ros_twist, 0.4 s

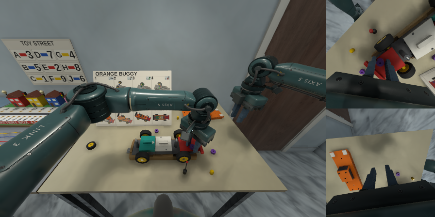R 481 -317 135, 1 0 -100, -99 -15 -1, 27. L 385 -114 63, 0 0 -100, 78 62 0, 26. Base. Head 0 35. Camera 117 0 432, 82 0 -57, 0 -100 0

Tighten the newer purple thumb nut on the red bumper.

right_twist: {linear: {x: 0.000, y: 0.000, z: 0.000}, angular: {x: 0.00, y: 0.00, z: 0.00}}
right_gripper: {position: 0.027}
left_twist: {linear: {x: 0.001, y: 0.000, z: 0.002}, angular: {x: 0.01, y: 0.00, z: 2.23}}
left_gripper: {position: 0.026}
cmd_vel: {linear: {x: 0.000, y: 0.000}, angular: {z: 0.000}}
head: {pan: 0.00, tilt: 0.00}
